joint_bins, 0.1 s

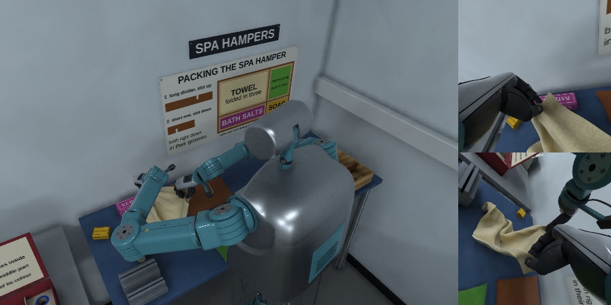R joints 75 2 -85 103 30 -86 50, 432 103 208, 22 -16 -96, 74 66 6, 4, tips 18 39 123, 21 58 125, 4 57 124. L joints 68 46 -71 106 33 -69 86, 575 193 209, 19 -25 -95, -94 -31 -11, 0, tips 15 -41 123, 21 -56 125, 4 -55 124. Torso joints 381. Base. Camera -408 701 1200, 56 -57 -60, -70 -72 2

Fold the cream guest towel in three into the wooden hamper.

139 138 132 137 137 136 107 0 128 128 128 128 128 128 128 128 128 128 137 135 143 124 123 141 0 128 128 128 128 128 128 128 129 128 128 128 128 128
